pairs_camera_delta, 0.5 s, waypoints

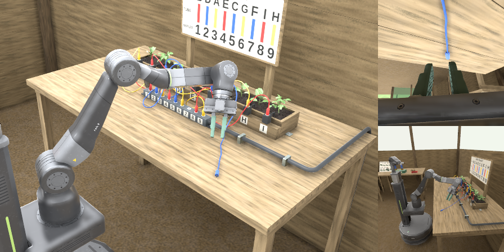R 99 29 1503, -12 98 -14, 98 10 -16, 24. Base. Camera 866, 4 -87 -50

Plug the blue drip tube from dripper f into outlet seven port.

position x=+1 y=+79 z=-39 rotation rx=-6.0 ry=-3.3 rz=+1.2 | base forward=+0 left=+0 turn_left=+0.0
